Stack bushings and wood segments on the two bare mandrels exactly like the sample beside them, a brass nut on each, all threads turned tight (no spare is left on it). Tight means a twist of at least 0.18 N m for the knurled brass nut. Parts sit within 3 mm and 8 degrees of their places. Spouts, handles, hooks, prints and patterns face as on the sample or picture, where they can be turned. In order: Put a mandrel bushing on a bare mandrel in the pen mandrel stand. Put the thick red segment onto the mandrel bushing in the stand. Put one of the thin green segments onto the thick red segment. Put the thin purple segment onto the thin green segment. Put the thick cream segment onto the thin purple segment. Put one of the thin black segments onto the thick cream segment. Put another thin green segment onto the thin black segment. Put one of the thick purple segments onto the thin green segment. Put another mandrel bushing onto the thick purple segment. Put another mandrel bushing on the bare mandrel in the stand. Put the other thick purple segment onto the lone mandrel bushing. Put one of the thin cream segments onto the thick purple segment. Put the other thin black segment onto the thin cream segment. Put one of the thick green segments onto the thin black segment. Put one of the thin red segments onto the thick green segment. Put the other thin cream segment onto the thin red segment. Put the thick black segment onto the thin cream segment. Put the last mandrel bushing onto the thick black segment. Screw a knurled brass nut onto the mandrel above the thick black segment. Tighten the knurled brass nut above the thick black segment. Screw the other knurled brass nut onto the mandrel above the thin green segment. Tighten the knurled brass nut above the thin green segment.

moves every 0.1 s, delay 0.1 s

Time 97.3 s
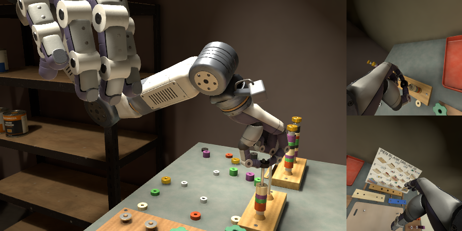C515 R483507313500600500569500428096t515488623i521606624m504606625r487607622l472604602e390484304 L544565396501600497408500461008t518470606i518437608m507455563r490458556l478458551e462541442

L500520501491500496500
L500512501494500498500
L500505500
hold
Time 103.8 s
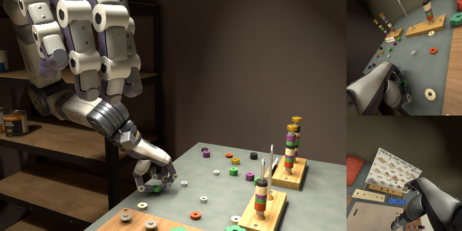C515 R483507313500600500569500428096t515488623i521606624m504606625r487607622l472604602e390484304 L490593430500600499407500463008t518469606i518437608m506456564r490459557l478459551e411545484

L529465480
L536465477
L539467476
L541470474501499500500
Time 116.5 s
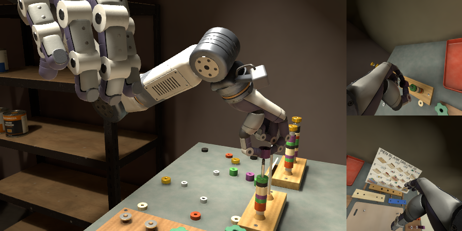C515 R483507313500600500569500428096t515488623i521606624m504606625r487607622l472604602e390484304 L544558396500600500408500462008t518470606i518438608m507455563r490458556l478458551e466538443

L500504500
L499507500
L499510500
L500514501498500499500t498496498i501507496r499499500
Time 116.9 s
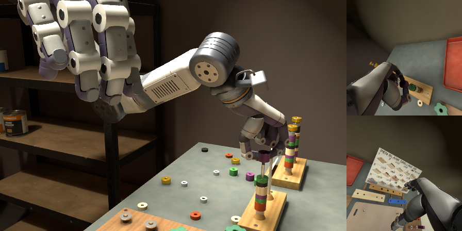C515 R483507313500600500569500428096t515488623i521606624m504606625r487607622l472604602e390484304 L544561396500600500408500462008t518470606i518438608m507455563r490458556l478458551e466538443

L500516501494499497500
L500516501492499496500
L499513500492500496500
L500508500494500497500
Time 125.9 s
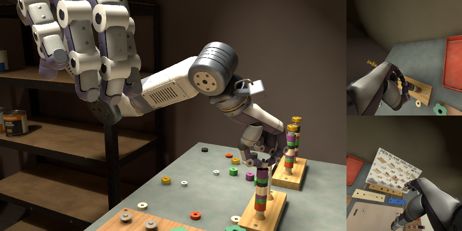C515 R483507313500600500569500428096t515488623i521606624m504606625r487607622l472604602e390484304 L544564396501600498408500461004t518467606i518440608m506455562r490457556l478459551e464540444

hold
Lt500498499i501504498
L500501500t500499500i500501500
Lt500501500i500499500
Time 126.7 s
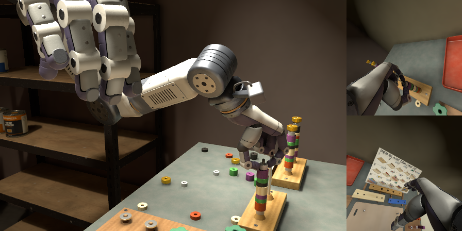C515 R483507313500600500569500428096t515488623i521606624m504606625r487607622l472604602e390484304 L544565396501600498408500461011t518472607i518436608m506455562r490457556l478459551e463540444

Lt499503499i499496500m500499507r500502507l500501504
Lm500500506r500501503l500501503
Lm500500505r500500502l500500502
L499500502m500501504r500500502
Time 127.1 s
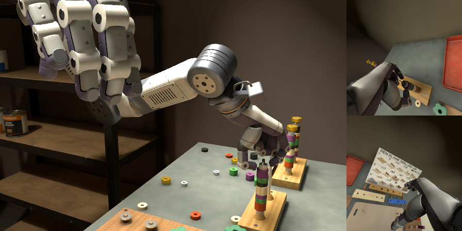C515 R483507313500600500569500428096t515488623i521606624m504606625r487607622l472604602e390484304 L544565396501600498408500461018t517476607i517431608m506456571r490459562l478460555e463540444

L495500508l501500502
L490501516e494504518
L482506527r500500502l500500502
L475512537l500500502
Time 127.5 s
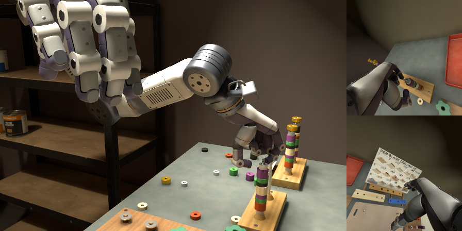C515 R483507313500600500569500428096t515488623i521606624m504606625r487607622l472604602e390484304 L541565400501600498408500461017t517476607i517431608m506456574r490459563l479461557e462541447

L469517542501501501500r500500502
L466520542t500498500i500501500r500501502
L465522541t500497499i500503499r500501500
L466524539t500497500i500502500r500501501e461502542
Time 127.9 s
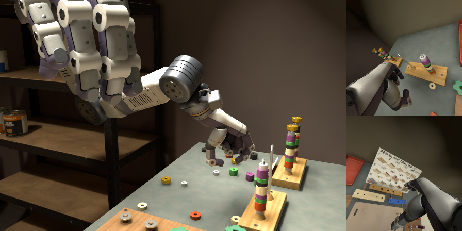C515 R483507314500600500569500428096t515488623i521606624m504606625r487607622l472604602e391484304 L529572416501600499407500462016t517475607i517431608m506456574r490459566l478461559e451545463

L466525539501501500500t500498499i500502499r500500499
L466526539t500501500i500500501r500500501
L467526537t500499499i500503499r500500499
L470526534500500501500t500501500i500500501r500500501
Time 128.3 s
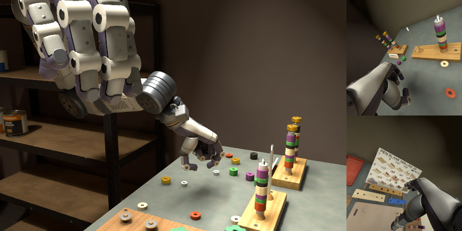C515 R483507313500600500569500428096t515488623i521606624m504606625r487607622l472604602e390484304 L515582432501600499407500463014t517473606i517433608m506456574r490460566l478461559e434545479

L477523525t500499501i500500499
L485519516t500500501i500499500
L493511507e493496507
L498505503501500500500e499497504
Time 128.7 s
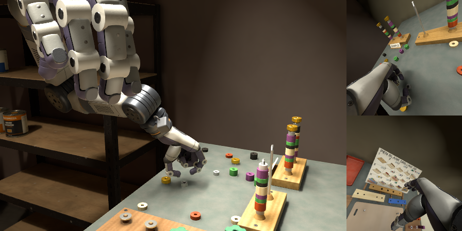C515 R483507314500600500569500428096t515488623i521606624m504606625r487607622l472604602e390484304 L507590441500600499407500463013t517473607i517433607m506456574r490460566l478461559e422543487

hold
hold
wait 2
L500505499
L500511499
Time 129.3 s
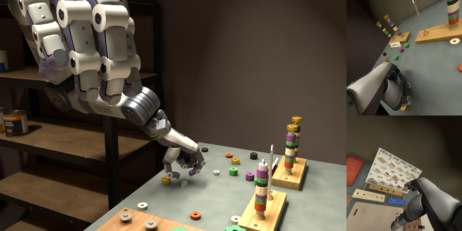C515 R483507313500600500569500428096t515488623i521606624m504606625r487607622l472604602e390484304 L507591441500600500407500463013t517473607i517433607m506456574r490460567l478461559e421542489

L500514499
L501513500
L501510500
L500507500
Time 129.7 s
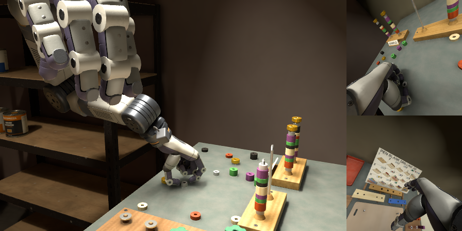C515 R483507313500600500569500428096t515488623i521606624m504606625r487607622l472604602e390484304 L507596441500600500407500463013t517473607i517433607m506456574r490460567l478461559e421543487

L500504500
hold
hold
Lt501495500i501504501
hold
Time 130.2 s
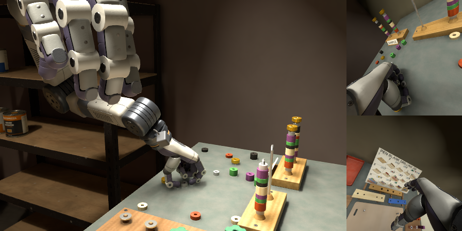C515 R483507313500600500569500428096t515488623i521606624m504606625r487607622l472604602e390484304 L507597441500600500407500463013t517473607i517433607m506456574r490460567l478461559e421543487

Li500505501
Li500505500
Lt500499500i500505500
Lt500498500i501505500
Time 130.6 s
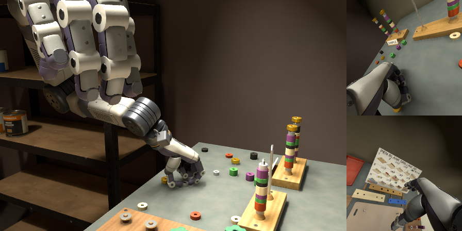C515 R483507313500600500569500428096t515488623i521606624m504606625r487607622l472604602e390484304 L507597441500600500407500463006t518468607i518439608m507456574r490460567l478461559e421543487

Lt500501499i500501499r500500499
Lt500498498i500503498m500500497r500500497l501500498
Li500503498
Lt501495498i501504499m500500497r500500497l501500497
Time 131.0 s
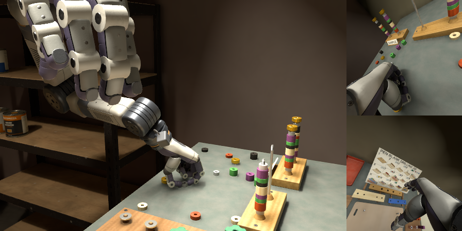C515 R483507313500600500569500428096t515488623i521606624m504606625r487607622l472604602e390484304 L507597441500600500407500463005t518468606i518440607m507456572r490460565l479460558e421543487

Lm500500497r500500497
Li501505499m500500497r500500497l501500498
Lm500500497r500500497l500500498
Lm500500497r500500497l500500498
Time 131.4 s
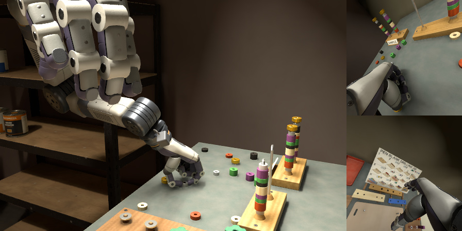C515 R483507314500600500569500428096t515488623i521606624m504606625r487607622l472604602e390484304 L507597441500600500407500463004t518467606i519440608m507456569r490460561l479460556e421543487

L500499500
L500495500m500500497r500499497l500499498
L503487498500501500500
L507477496500502500500
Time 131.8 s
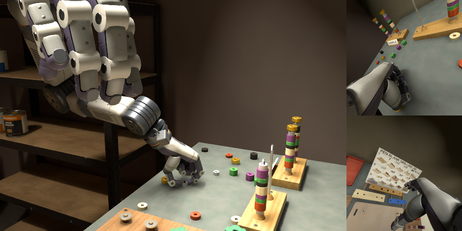C515 R483507313500600500569500428096t515488623i521606624m504606625r487607622l472604602e390484304 L507596441500600500407500463004t518467606i518440608m507456565r490460558l479460553e421543487

L515468492500503500500m500499498r499499498l500499498
L524461487500504500500e532497498
L532460482500505500500e542497493
L538461479500505500500r500498499e546497487
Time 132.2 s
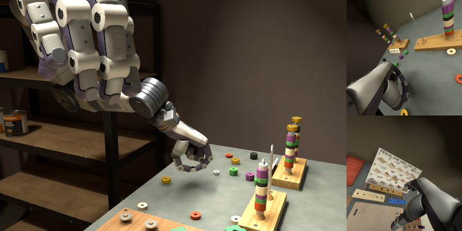C515 R483507314500600500569500428096t515488623i521606624m504606625r487607622l472604602e390484304 L514583437500600500405500467004t518467606i518440608m507455563r490459556l478459551e427543487

L540466478500505501500e547496482
L542468477500505500500e547493480
L543470476500506500500
L545472476500506500500
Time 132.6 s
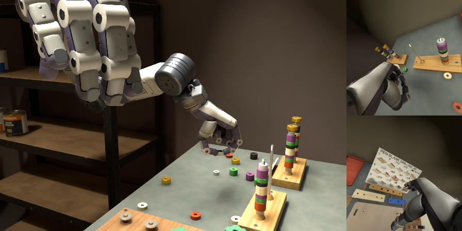C515 R483507313500600500569500428096t515488623i521606624m504606625r487607622l472604602e391484304 L530570429500600500403500474004t518467606i518440608m507455563r490457556l478459551e446541481

L545475476500505500500
L544478477500504500500
L539482479500504499500
L529488484499503499500
